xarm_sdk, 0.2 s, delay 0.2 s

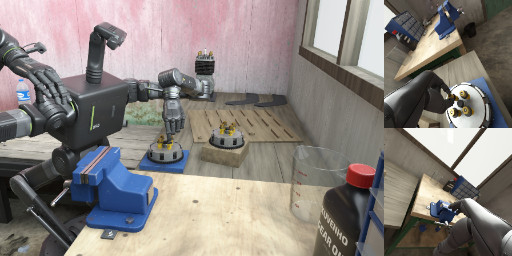R 329 -377 303, 35 0 -94, 94 1 35, 96, tips 15 -12 123, 21 106 124, 4 106 125, -13 107 122, -28 104 102. L 459 -11 108, 0 1 -100, -63 78 1, 1, tips 15 -36 124, 16 -59 125, 7 -45 62, -10 -43 56, -22 -42 51. Base. Camera 1056 -906 541, -46 82 -34, 87 50 2
right.set_servo_cartesian([329.4, -376.9, 302.9, 159.8, 0.1, 90.3])
right.set_gripper_position(850)
right.move_thumb(14.9, -12.0, 123.1)
right.move_index(21.1, 105.6, 124.2)
right.move_middle(3.9, 106.3, 125.3)
right.move_ring(-12.5, 106.7, 121.6)
right.move_little(-28.2, 104.4, 102.2)
left.set_servo_cartesian([459.0, -11.3, 108.4, 179.5, 0.3, -141.2])
left.set_gripper_position(9)
left.move_thumb(15.2, -36.3, 124.3)
left.move_index(15.8, -59.1, 125.3)
left.move_middle(6.7, -45.5, 62.3)
left.move_ring(-9.8, -42.8, 55.9)
left.move_little(-22.2, -42.1, 50.7)
base.move(0.0, 0.0, 0.0)

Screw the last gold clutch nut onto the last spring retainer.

right.set_servo_cartesian([329.4, -377.4, 302.9, 159.8, 0.1, 90.3])
left.set_servo_cartesian([459.0, -11.8, 107.4, 180.1, -0.2, -190.9])
left.set_gripper_position(0)
left.move_thumb(16.1, -48.1, 120.3)
left.move_index(17.8, -47.4, 121.3)
left.move_middle(6.6, -44.9, 63.0)
left.move_ring(-10.0, -42.6, 56.1)
left.move_little(-21.9, -42.2, 50.6)
